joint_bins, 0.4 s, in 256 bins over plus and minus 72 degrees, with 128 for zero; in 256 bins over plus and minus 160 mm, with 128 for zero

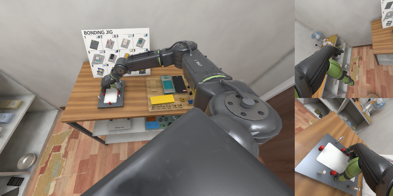R joints 76 37 -98 84 82 -36 -11, 552 -105 33, 7 -4 -100, 54 84 0, 62, tips 15 -6 124, 15 98 125, 6 43 73, -10 41 62, -22 40 56. L joints 126 70 -74 101 92 -105 31, 402 370 478, 0 0 -100, -100 0 0, 96, tips 15 12 123, 21 -106 124, 4 -106 125, -13 -107 122, -28 -104 102. Torso joints 424. Base. Head -37 56. Camera 80 -41 581, 44 -33 -83, -60 -80 0

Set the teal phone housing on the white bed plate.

132 135 130 136 130 123 128 159 128 128 128 128 128 128 128 128 129 128 128 129 129 128 129 128 128 128 128 128 128 128 255 128 128 128 128 128 128 128 128 128 128 128 128 128 128 128 128 128 128 128 128 128
